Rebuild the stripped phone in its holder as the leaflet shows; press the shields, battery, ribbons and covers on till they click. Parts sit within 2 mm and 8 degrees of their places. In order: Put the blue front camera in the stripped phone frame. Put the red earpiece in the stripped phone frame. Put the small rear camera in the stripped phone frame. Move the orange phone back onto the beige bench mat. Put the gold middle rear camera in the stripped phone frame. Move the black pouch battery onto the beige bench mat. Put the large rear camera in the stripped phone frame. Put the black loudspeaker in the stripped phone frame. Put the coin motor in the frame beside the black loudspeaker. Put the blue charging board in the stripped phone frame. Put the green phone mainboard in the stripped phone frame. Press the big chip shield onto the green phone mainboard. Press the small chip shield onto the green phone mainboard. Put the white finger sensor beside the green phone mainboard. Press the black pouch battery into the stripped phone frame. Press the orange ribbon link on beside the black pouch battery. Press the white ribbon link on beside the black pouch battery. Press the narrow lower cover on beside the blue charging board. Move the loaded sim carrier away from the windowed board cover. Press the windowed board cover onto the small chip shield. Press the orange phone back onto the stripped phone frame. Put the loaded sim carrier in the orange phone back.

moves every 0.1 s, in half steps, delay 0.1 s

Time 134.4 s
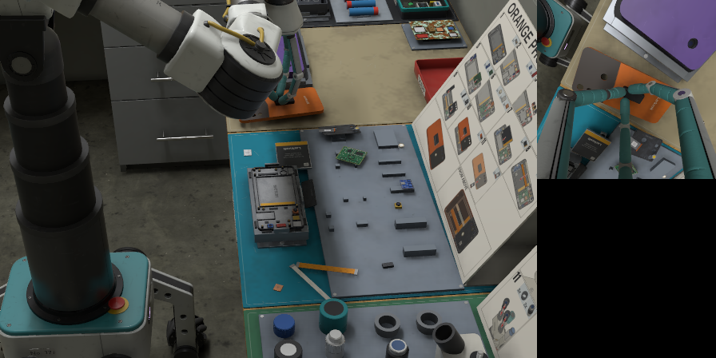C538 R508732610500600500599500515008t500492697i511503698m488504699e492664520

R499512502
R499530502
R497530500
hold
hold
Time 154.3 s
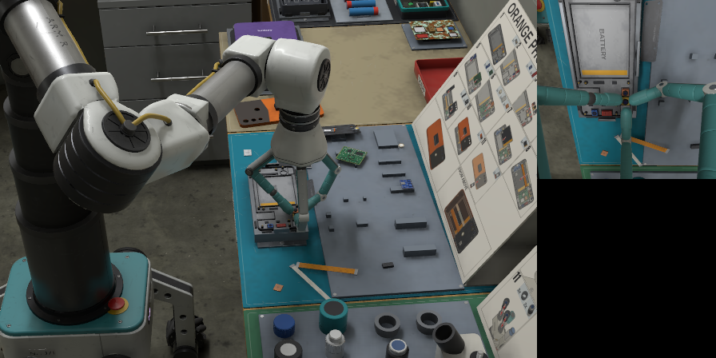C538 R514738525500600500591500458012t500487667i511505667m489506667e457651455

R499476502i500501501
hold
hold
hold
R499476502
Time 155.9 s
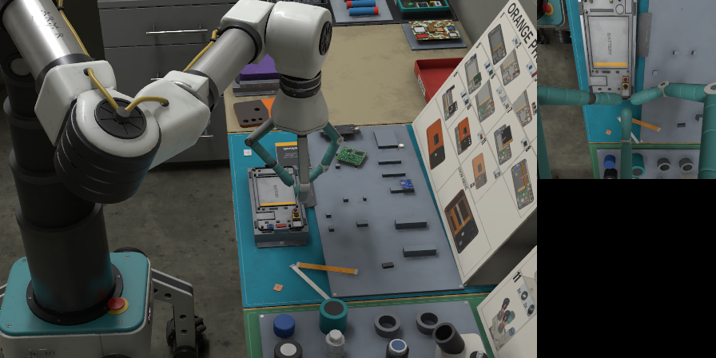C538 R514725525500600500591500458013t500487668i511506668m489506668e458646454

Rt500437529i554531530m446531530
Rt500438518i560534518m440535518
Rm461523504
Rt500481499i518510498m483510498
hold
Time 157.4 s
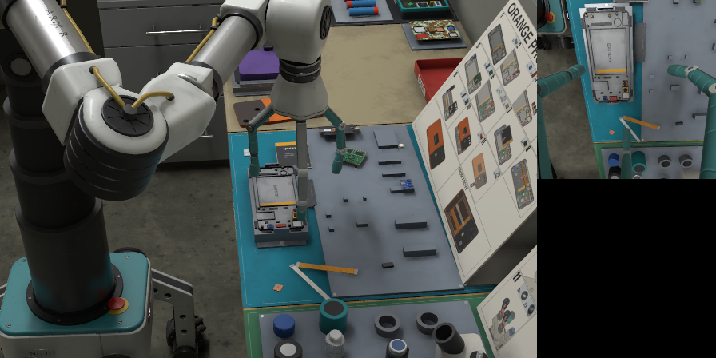C538 R514720530500600500588500453131t500427700i563536700m438536700e460646456

R498498567500532500500t500510500i490494500m510494500e534522534
R498498570500536500500t500511500i490494500m510494500
R497498571500538500500t500511500i490494500m510494500
R497496571501540498500t500511500i490494500m510494500
R497498571501542498500t500511500i490494500m510494500
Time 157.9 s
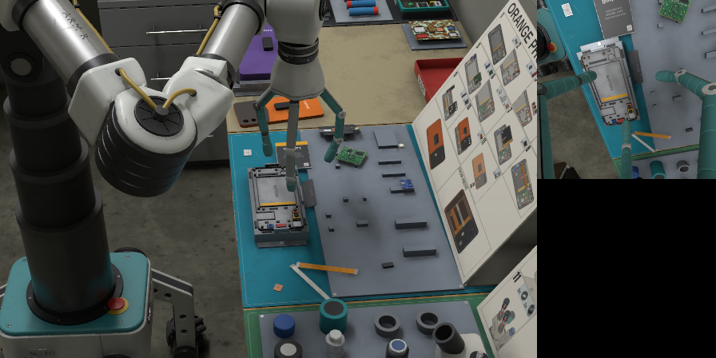C538 R514720542500600500576500435094t500445700i547527700m454526700e468652464

R497498571503544500500t500510500i496498500m504498500
R497498571503544500500t500505500i496498500m503498500
R497498571503544500500t500503499i495497499m505497499
R497498571501544498500t500509498i485492498m515492498
R495500570501542498500t500503500i498499500m502499500
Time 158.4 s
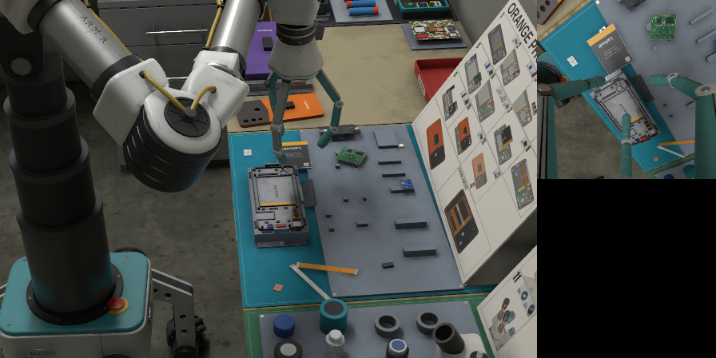C538 R514720557501600502552501415071t500458700i536521699m464521699e474659474

R497506571503544500500t500498501i504502501m495503501e521528552
R497530580503550500500t500495501
R496554587503554500500
R497568571503548500500m499500500
R498564546501534498500
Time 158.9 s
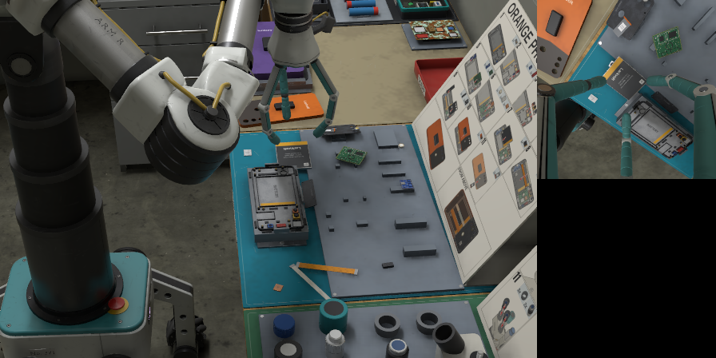C538 R513724572501600503522502402070t500459700i536520700m464521700e478666487

R497544519
R496524507500508500500
R497508503
hold
hold
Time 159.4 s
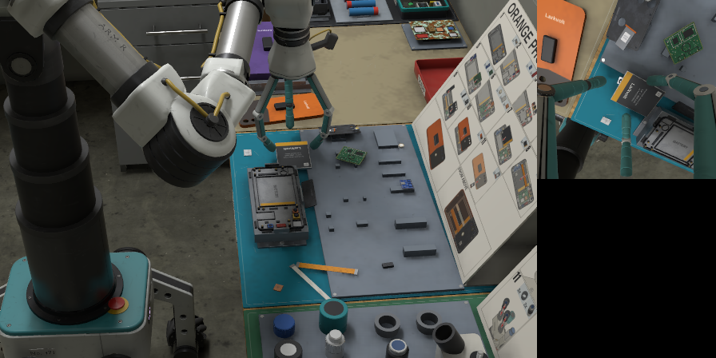C538 R513733577502600503506503400070t500459700i536521700m464521700e476672492

hold
R497506500501500498500
R497512500
R496516502
hold
R497506503
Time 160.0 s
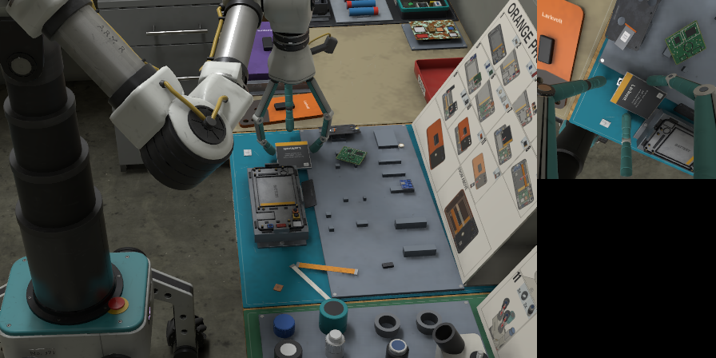C538 R513735577502600503506503400070t500459700i536521700m464521700e475673492

R499504502
hold
hold
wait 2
Rt500506500i495497500m505497500
Rt500511500i490494500m510495500
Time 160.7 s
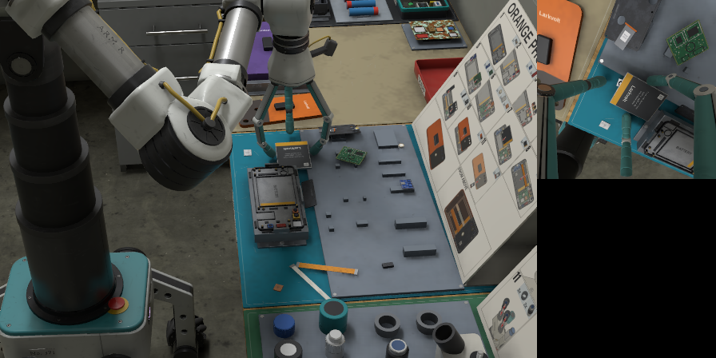C538 R513736577502600504506503400070t500459700i536521700m464521700e475673492

Rt500512500i489494500m511494500
Rt500513500i489494500m511494500
Rt500513500i499501500m501501500
Rt500512500i499501499
R497500503t500501499i491497498m509497498
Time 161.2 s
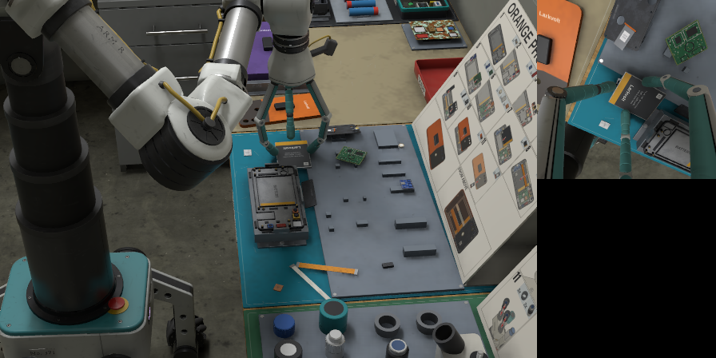C538 R513736577502600503506503400048t500478700i531516701m469516701e475673492

Rt500501498i486493497m514493497
Rt500502497i483492496m516491496
hold
hold
hold
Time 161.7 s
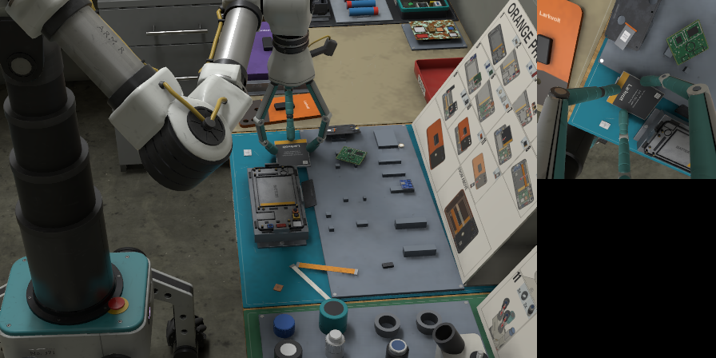C538 R513736577502600503506503400042t500484697i530512700m468512700e475673492

hold
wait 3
R499496502
R499494502
R499488502
R500472503
